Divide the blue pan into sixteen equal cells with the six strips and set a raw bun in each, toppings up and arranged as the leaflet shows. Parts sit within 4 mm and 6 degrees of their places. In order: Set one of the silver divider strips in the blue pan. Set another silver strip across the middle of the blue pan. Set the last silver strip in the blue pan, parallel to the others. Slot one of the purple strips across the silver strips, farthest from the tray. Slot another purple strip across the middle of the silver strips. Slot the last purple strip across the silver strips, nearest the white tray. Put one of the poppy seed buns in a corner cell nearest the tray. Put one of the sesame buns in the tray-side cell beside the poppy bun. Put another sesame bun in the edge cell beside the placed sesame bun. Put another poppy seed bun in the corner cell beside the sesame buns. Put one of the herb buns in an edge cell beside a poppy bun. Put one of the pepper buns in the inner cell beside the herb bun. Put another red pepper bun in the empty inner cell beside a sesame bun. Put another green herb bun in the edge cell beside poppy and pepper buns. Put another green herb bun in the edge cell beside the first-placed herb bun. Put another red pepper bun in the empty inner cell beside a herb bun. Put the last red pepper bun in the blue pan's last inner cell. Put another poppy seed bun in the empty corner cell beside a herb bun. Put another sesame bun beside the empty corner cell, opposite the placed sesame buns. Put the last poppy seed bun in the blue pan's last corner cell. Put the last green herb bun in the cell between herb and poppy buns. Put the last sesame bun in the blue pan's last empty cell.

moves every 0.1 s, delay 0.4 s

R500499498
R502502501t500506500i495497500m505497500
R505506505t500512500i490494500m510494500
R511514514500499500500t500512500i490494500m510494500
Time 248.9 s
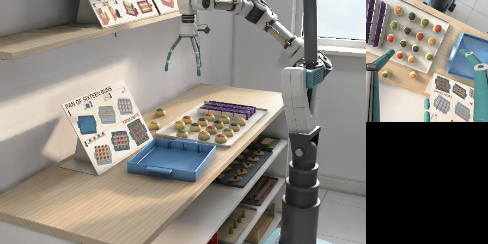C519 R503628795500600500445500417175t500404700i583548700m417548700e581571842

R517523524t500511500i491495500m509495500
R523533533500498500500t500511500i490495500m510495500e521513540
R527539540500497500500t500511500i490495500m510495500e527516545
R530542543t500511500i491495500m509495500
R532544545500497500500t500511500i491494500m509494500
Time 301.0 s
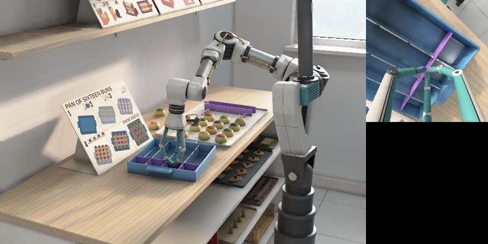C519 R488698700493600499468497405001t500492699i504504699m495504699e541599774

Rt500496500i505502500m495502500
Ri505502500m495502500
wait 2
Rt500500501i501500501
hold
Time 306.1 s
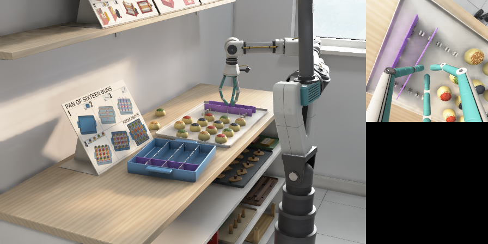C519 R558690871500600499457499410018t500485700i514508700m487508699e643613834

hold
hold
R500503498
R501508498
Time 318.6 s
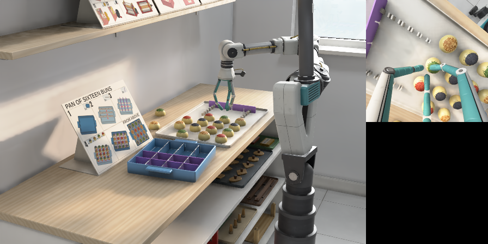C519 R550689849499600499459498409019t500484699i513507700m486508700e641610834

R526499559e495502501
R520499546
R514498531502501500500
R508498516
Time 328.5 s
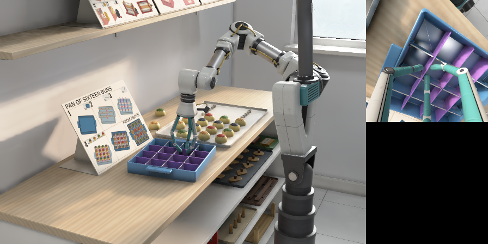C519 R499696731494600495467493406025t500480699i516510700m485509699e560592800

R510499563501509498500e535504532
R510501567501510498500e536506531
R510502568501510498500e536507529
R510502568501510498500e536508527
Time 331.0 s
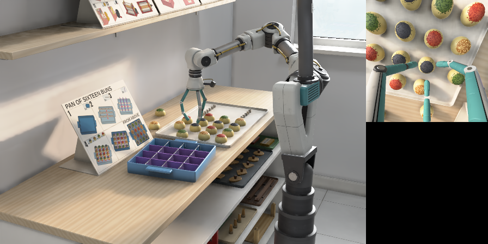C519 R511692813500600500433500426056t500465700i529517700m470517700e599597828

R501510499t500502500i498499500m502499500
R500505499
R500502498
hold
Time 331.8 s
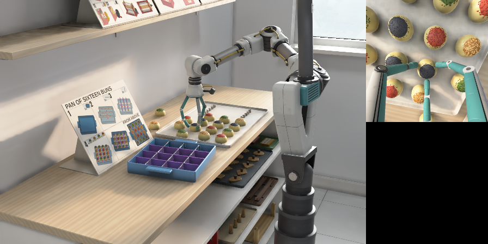C519 R511700813500600500433500426050t500468699i527515700m473516700e598601829

Rt500505499i494496498m506496498
Rt500507498i490494497m509494497
hold
Rt500507498m508495498
hold
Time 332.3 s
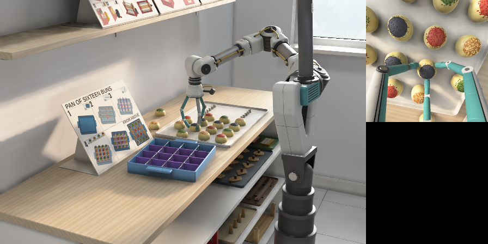C519 R511700813500600500433500426045t500471700i525514700m476514699e598601829

Rm508496498
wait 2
R500492499
R501484498e503494499
R501471496e504487497
R501462492e506483496
R502463480500502500500e504483495
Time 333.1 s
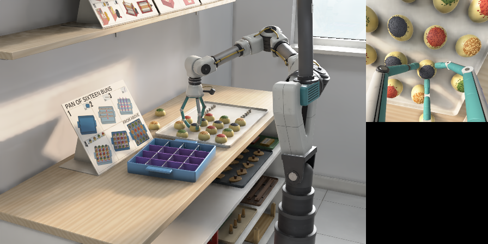C519 R511700813500600500433500426043t500472699i524514699m477514699e598601829

R504472466500505500500e499483493
R506484450500507500500
R507491438500509500500
R508496430500509500500
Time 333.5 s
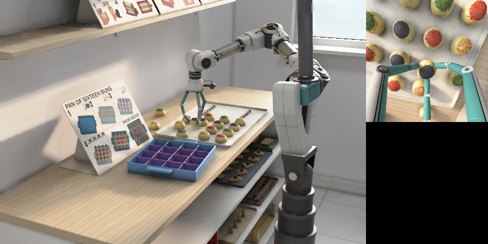C519 R511692812500600500433500426042t500472699i524514699m477514699e599598828

R508498427500510500500e481485486
R508499427500510500500e477484483
R508499427500510500500e475483480
R508499427499510500500e473484478
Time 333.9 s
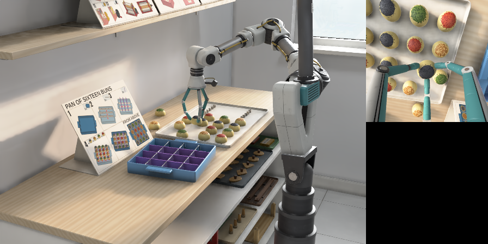C519 R513686797500600500427500431042t500473699i523514699m477513699e598592825

R509499427499510500500e471486476
R509499427499510499500e469484472
R509499427499510500500
R508499432500510500500
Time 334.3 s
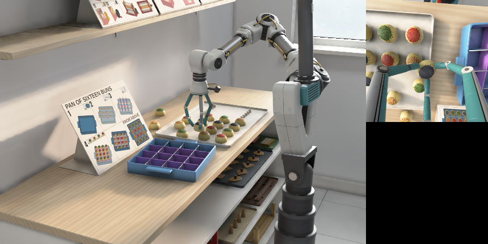C519 R515686773499600501420500440041t500473699i523514699m477513699e590586820

R507499437499509500500
R506500452499507500500
R504500465499505500500
R503500481t500504499m508497498
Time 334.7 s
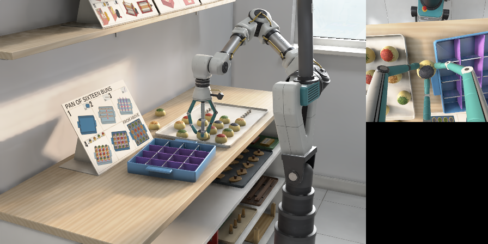C519 R517686750500600501414500449041t500473699i523514699m477513699e580580810

hold
hold
hold
hold
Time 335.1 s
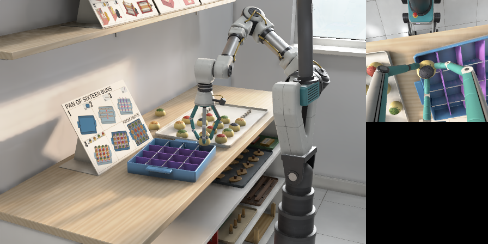C519 R519687735500600501410500457041t500473699i523514699m477513699e571577801

R500503498
R499508497e496502498
R499514497
R499518497
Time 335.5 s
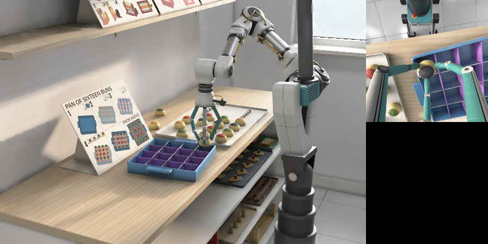C519 R519687733500600500410500457041t500473699i523513699m478514699e570577800

R500518498
R501515498t500503500i494496498m505497499
R501509498t500501500i498499500m502499500
Rt500499500i501500500m499500500
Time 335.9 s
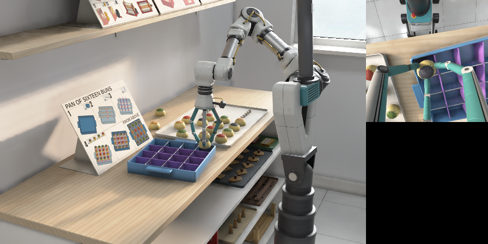C519 R519690733500600500410500457041t500473699i523513699m478514699e569577799

R500500499i501501500m499501500
Rt500498500i502502500m498501500
Rt500497500i503502500m497502500
Rt500499500i503502500
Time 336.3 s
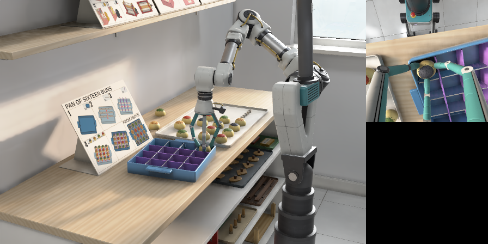C519 R519694733500600500410500457041t500472699i523513699m477514699e567580799

Ri503502500
Ri503502501
Ri503502501
Ri504502501
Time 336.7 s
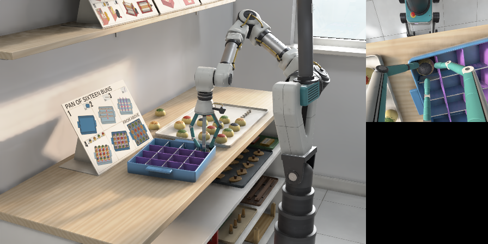C519 R519694733500600500410500457045t500470699i524514699m476515699e567580799

hold
Ri504503501
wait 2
Ri505503501
hold
Ri505504501
hold
Ri505504501
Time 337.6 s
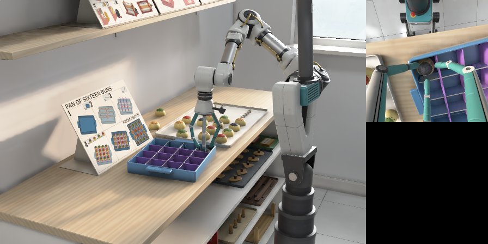C519 R519694733500600500410500457047t500470699i525514699m475516699e567580799

Rt500499500i506504501
R500494499t500498500i508505501m498501500
R500489501
R500483510i508505501
R501482522t500498500i499500500m498501500
R501486538i497498499e529499525
R502493553t500498501e534505531
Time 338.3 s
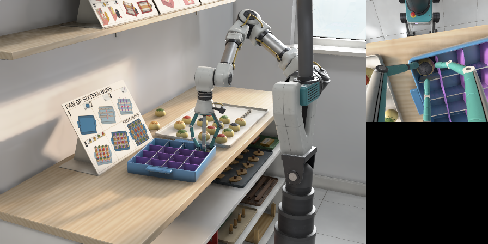C519 R519694733500600500410500457047t500470699i526515699m474516699e567580799

R501499563i498498500m499500501e538510535
R502503567e539514536
R502504569m499500500e539515533
R502504568
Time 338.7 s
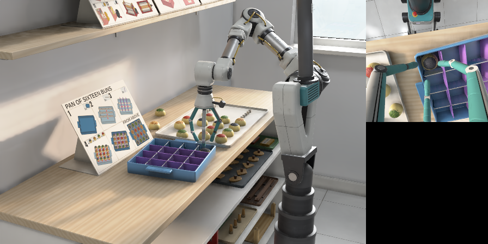C519 R519690737500600500410500457056t500467699i533519700m472517699e573579803

R501503565
R501503559
R501502546
R501501532
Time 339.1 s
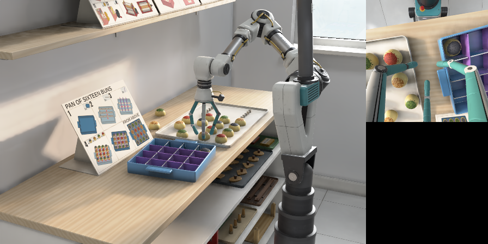C519 R519689757500600499410499457056t500466700i530517700m471517700e585582815

R501500517
R500499507e503500501
hold
hold
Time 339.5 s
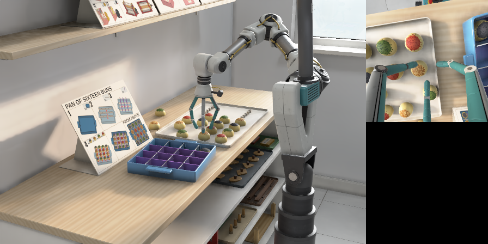C519 R520691779500600499410499457056t500466700i530517700m470517699e596587822

hold
hold
R501501499
R501505499
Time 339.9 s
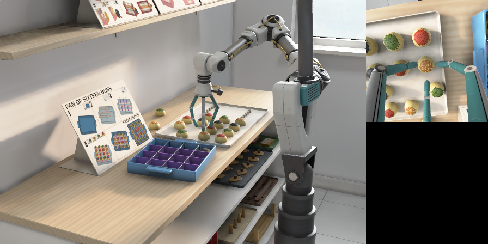C519 R520691785500600500410500457056t500466700i530517700m470517699e598588823

R501510499
R501515499
R502517499
R501517499t500502500i498499500m502499500
R501514499t500505499i495497499m504497499
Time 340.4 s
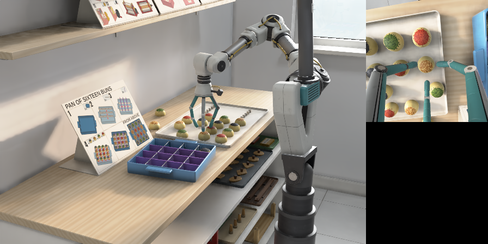C519 R520692785500600500410500457056t500466700i530517700m470517699e598588823

R500511499t500502500i498499500m501499500
Rm500499500
hold
hold
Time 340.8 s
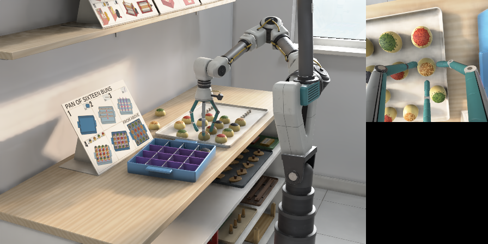C519 R520697785500600500410500457055t500466700i530517700m471517699e597591824

Rt500503500i497499500m502499501
Rt500505500i495498500m504498501
Rt500506500m504498500
Rt500501500i500499500m505498500
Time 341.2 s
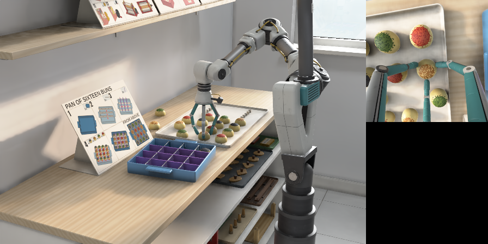C519 R520700786500600500410500457051t500468700i527516700m472515699e596592825

Rt500504498i495496498m506497498
Rt500508498i490494497m510494497
Rt500508498
Rm508495498
hold
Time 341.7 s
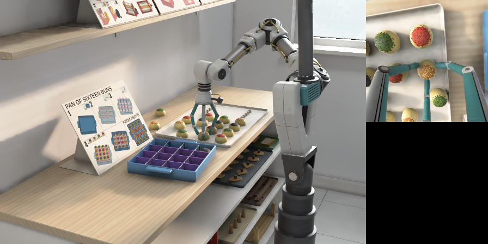C519 R520700786500600500410500457046t500471700i525515700m474515700e596592825

hold
R501494498
R501487498
R500474497e507488497
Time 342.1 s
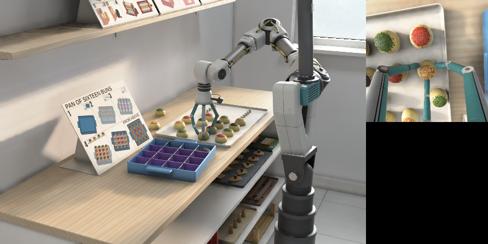C519 R520700786500600500410500457043t500472699i524514699m476514699e596592825

R499465495e507484495
R495464486e500482491
R491470475e490484488
R486481461e476487483
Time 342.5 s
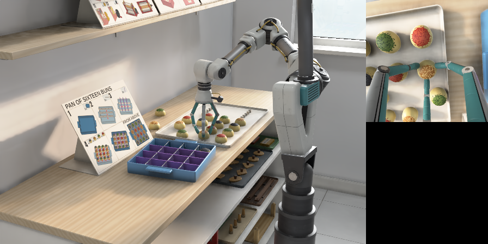C519 R520698785500600500410500457043t500473699i524514699m476514699e596592825

R482490449e465489478
R480496441e458491474
R479498437e455494471
R478499436e456493468
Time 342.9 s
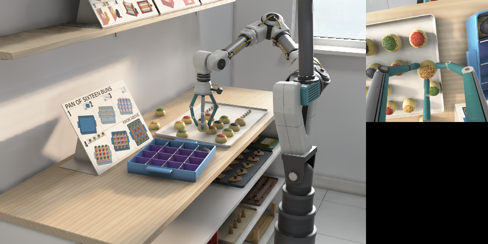C519 R519688781500600500410500457042t500473699i524514699m476513699e596586822

R478499436
R480499440
R482499447
R487499459
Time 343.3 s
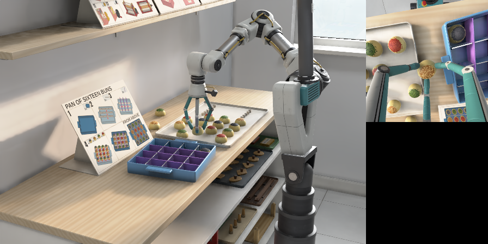C519 R512686763500600501410500457042t500473699i524514699m476513699e584582814

R491499472e483500483
R495499484t500505499i492493498m508497498
hold
R500499497
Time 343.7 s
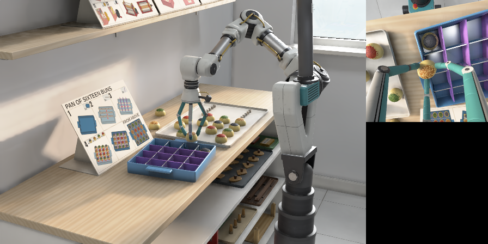C519 R506686746500600501410500457041t500473699i524514699m476513699e570580802

hold
hold
R500503498
R499508498
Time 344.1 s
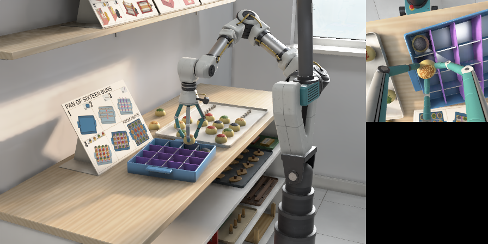C519 R503686739500600500410500457041t500473699i524513699m477513699e565580798

R499515497i491496497m506496498
R499518497
R500518497
R500515498t500504499i494496499m505497499
R501509499t500501500i498498500m502499500
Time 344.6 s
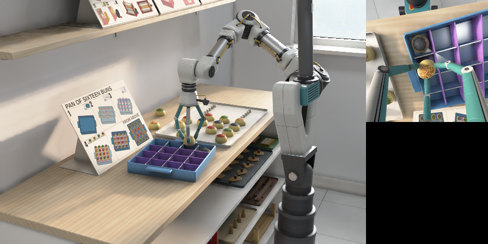C519 R503688739500600500410500457040t500473699i524513699m478513699e565581798

R500503499t500499500i501500500m500501500
Rt500499500i501500500m499501500
Rt500498500i503501500m498502500
Rt500496500i504502500m496502500
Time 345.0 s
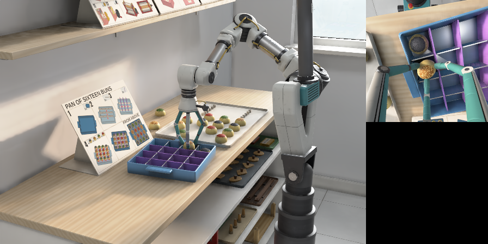C519 R503694738500600500410500457041t500473699i523514699m477513699e563584798

hold
Ri504502500
Ri504503501m498501500
R500496499t500497500i507504501m495503500
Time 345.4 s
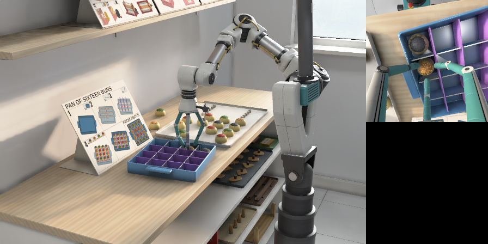C519 R503694739500600500410500457043t500472699i524514699m476514699e562584798

R500491500i508505501
R499485505m494503501
R498481515i501501500m498501500e512494508
R496482530i498499500m501500500e517497515
R494489545m502499500e520502521
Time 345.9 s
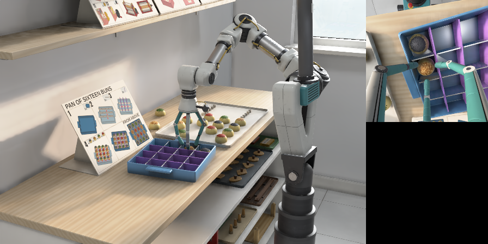C519 R503694739500600500410500457052t500467699i528516699m472516699e562584798

R493496557i498499500e522509527
R492500564e522513528
R492502566e522515528
R492502566e520515525
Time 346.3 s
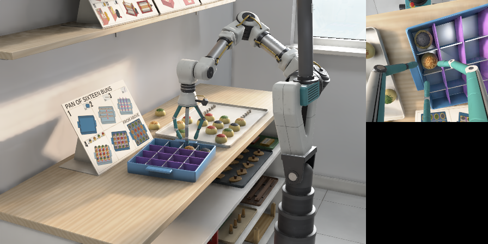C519 R502689745500600500410500457058t500466699i531518699m469518699e566582800

R492502566e518515522
R492502567e515515519
R492502567e514516518
R491501567e512516516
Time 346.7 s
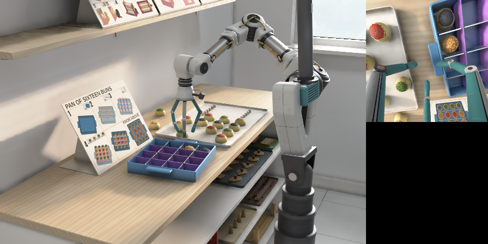C519 R500689762500600500410500457056t500466699i530517699m470517699e573585809

R491501567501500500500e508516513
R491501566e506516511
R492502564e504515509
R493501559
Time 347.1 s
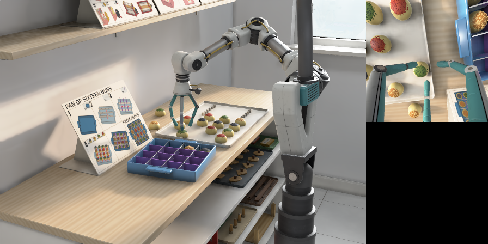C519 R497690787500600499410500457056t500466699i530517699m470517699e580590816

R495501549
R496500536
R497499522
hold
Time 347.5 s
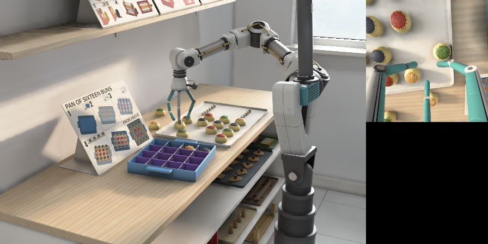C519 R494691809500600500410500457056t500466699i530517699m470517699e582595820

hold
hold
R500499499
hold
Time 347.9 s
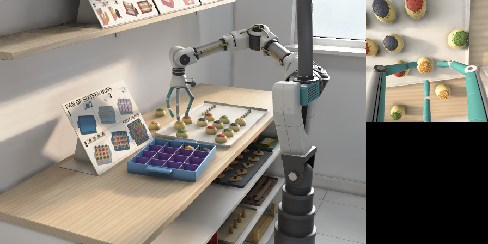C519 R492691821500600500410500457056t500466699i530517699m470517699e583598821

hold
R501501499
R501504499
R501510499
R501514499
R501517498
R501517498t500502500i498499500m502499500
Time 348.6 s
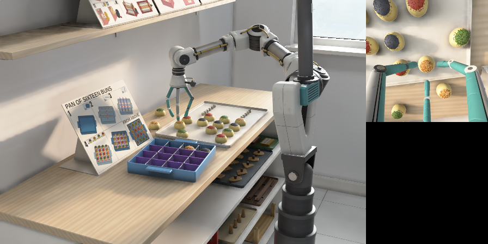C519 R492691822500600500410500457056t500466699i530517699m470517699e583598821

R501515498t500503500i496497499m504497499e496506500
R501511499t500507499i491495498m509495498e496505500
Rt500501500i499499500m501499500
Ri502501501m498501501
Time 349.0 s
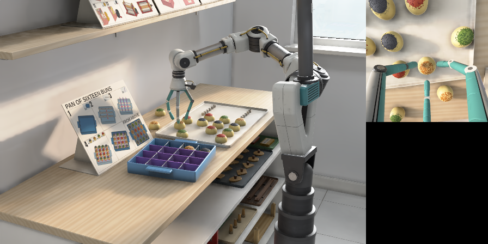C519 R492695822500600500410500457056t500466699i530517699m470517699e582600822

Rt500497501i503502501m496502501
Rt500501501i498499501m502499501
Rt500504500i496498500m504498500
Rt500505500
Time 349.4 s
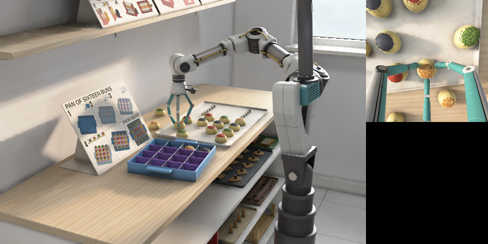C519 R493700822500600500410500457045t500470699i525514698m476514698e581602822

Rt500501499i498499499m502499499
Rt500505499i493496498m507496498
R500499498t500507498i490494497m510494497
hold
